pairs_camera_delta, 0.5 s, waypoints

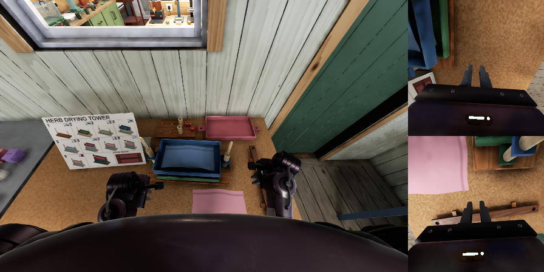R 230 199 618, -18 53 83, 2 -84 54, 16. L -237 251 578, -1 53 85, 0 85 -53, 16. Base. Head 0 54. Camera 738, 0 -58 -81

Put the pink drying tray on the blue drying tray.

R: position x=+1 y=+6 z=+7 | L: position x=+1 y=+5 z=+7 rotation rx=+0.2 ry=+0.0 rz=+0.0 | base forward=+0 left=+0 turn_left=+0.0
